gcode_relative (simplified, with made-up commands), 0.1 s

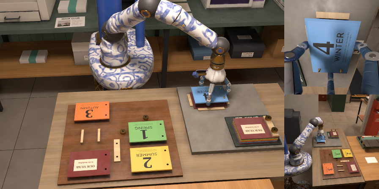R 391 415 60, 1 2 -100, -84 54 0, 121, tips 0 -70 147, 59 36 147, -60 30 147. Base. Camera 1400 -70 995, -74 12 -66, 16 99 0

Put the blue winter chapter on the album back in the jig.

G91 G1 X0.0 Y0.2 Z-4.1 A0.0 B0.0 C0.0 S106.9
